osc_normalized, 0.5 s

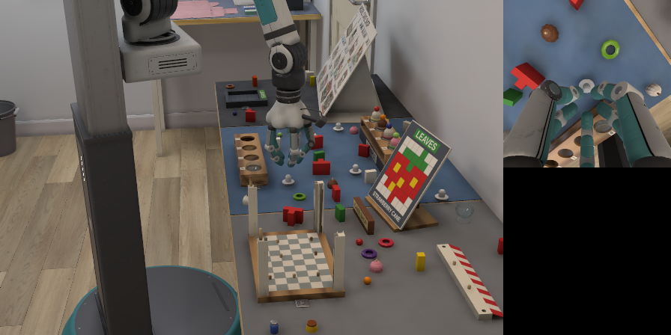R 301 -349 74, 0 0 -100, -90 44 0, 28, tips 0 -22 146, 21 -7 146, 13 17 146, -13 18 146, -21 -7 146. Base. Camera -279 -1761 756, 29 86 -42, 94 -34 -3

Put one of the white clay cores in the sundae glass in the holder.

[0.005, 0.010, -0.121, 0.000, 0.000, 0.000, 0.63, 0.000, 0.000, 0.000, 0.000, 0.000, 0.000, 0.000, 0.000, 0.000, 0.000, 0.000, 0.000, 0.000, 0.000, 0.000, 0.000, 0.000, 0.000]
